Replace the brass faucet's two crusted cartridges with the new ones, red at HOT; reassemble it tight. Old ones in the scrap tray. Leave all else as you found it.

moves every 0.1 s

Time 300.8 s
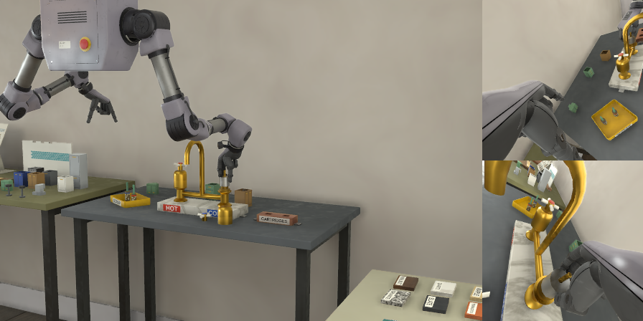C509 R489613845501600501460499592028t508524624i523570625m505564624r488542556l472540551e455553759 L355559906500600500414500449072t515512623i526395625m505456574r489460566l473462559e284540836

R494501496t511542481i498478493
hold
hold
R495501498
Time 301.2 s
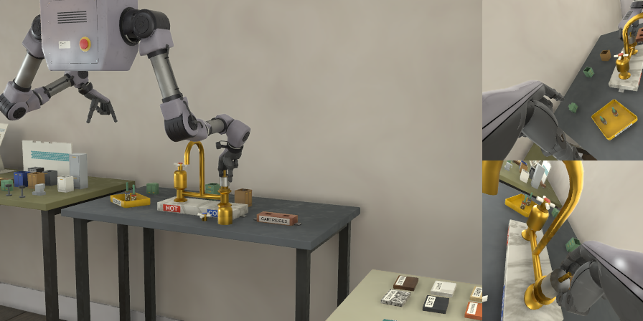C509 R489613845500600502463499593026t506526623i523570625m505564624r488543556l472540550e454553758 L354559906500600500414500449072t515512623i526395625m505456574r489460566l473462559e284540836

R498501499498501501500
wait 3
Rt508521494i499488497m500492496
Rt500499500i500499500m500501500
Ri500501500
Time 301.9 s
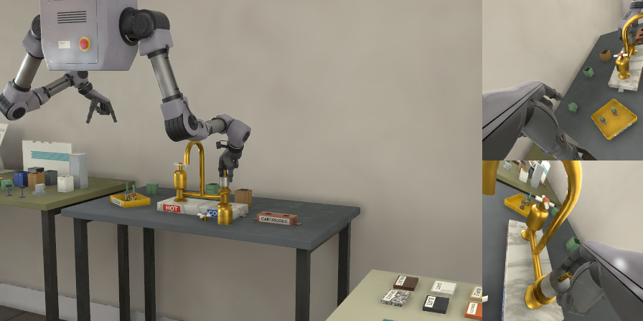C509 R490613845500600500463500593026t506526622i523571625m505563623r488543556l472540550e454553758 L354559906500600500414500449072t515512623i526395625m505456574r489460566l473462559e284540836

R497501499t500499500m500501500
Ri500501500m500501500
R498501499500500500500t501500500m500501500
Rt502496500i500505500m500505500
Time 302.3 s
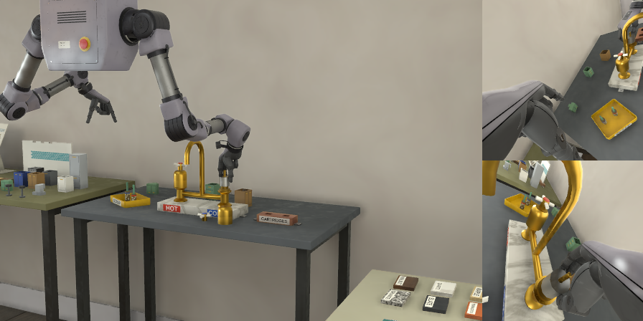C509 R489613845500600500464500593031t505523623i523573625m505566624r488543556l472540550e454553758 L354560906500600500414500449072t515512623i526395625m505456574r489460566l473462559e284540836

Rt507491501i501508500m500511501r500498504l500499504
Rt509487501i501510500m500516501r500497506l500499505
Rt508488501i501510500m500514501r500497507l500499505
Rt504491501i501511500m500511501r500499506l500499504
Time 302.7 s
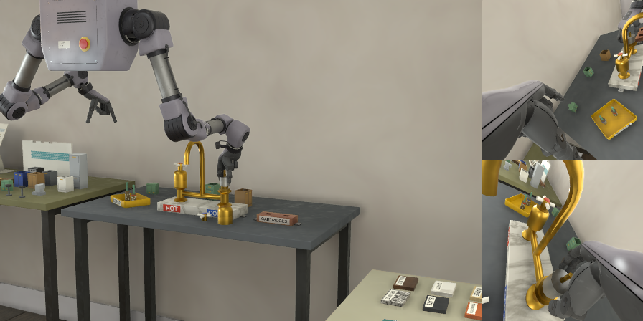C509 R489613844500600500464500593059t514510624i524585626m505583625r489540563l473539556e454553758 L354560906500600500414500449072t515512623i526395625m505456574r489460566l473462559e284540836

Rt501494501i501508500m500507501l500499504
Rm500504500l500499503
Rt500499500i500500499r500500501
R500496500i500498500
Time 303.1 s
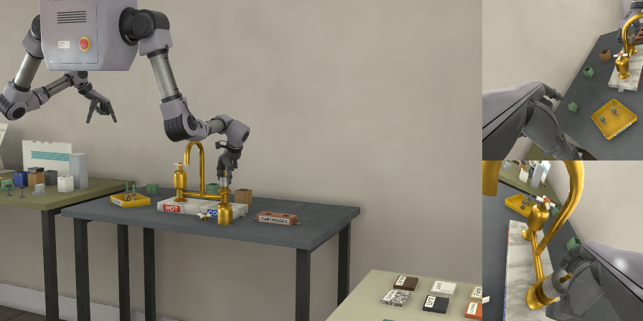C509 R489613845500600500464500593068t514505625i524590625m505588625r489540566l473538559e454553758 L354560906500600500414500449072t515512623i526395625m505456574r489460566l473462559e284540836

R500489500i500498500
R500479500
R500468500i500499500
R501467492
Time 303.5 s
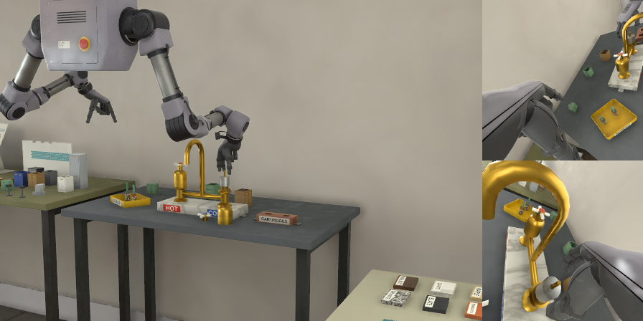C509 R489602844500600500464500593068t515506624i524589625m505588625r489540566l473538559e455552756 L354559906500600500414500449072t515512623i526395625m505456574r489460566l473462559e284540836

R503476477
R504490463
R504504454
R503513451
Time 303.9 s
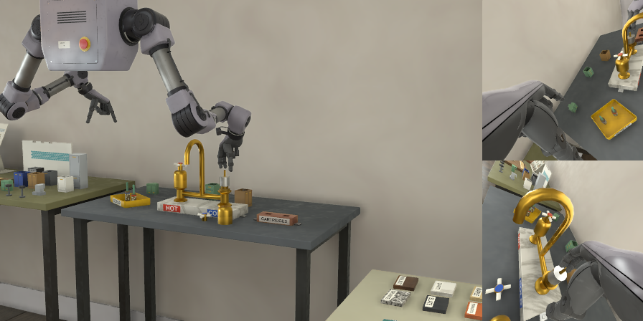C509 R490599828500600500464500593068t515506624i524588625m505588625r489540566l473538559e463546738 L354560906500600500414500449072t515512623i526395625m505456574r489460566l473462559e284540836

R501518451
R498525457
R495534466
R494541478
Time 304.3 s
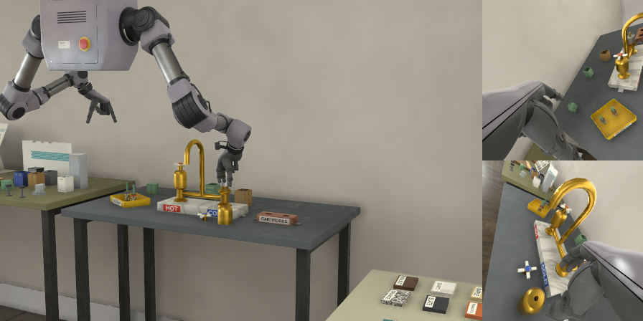C509 R489612811500600500464500593068t515506624i524588625m505588625r489540566l473538559e465538722 L354560906500600500414500449072t515512623i526395625m505456574r489460566l473462559e284540836

R496544489
R499539496
R500527499
R500514500
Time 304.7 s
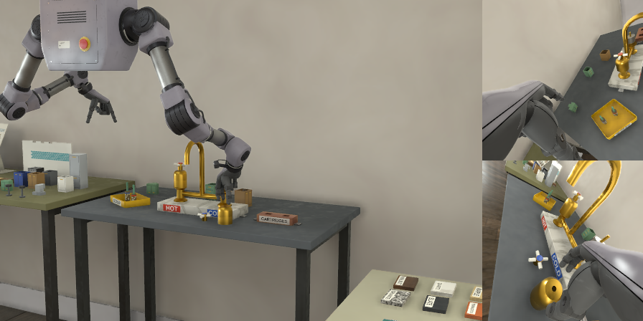C509 R489627809500600500464500593068t515506624i524588625m505588625r489540566l473538559e458543727 L354559906500600500414500449072t515512623i526395625m505456574r489460566l473462559e284540836

R500505500
hold
hold
R500505499
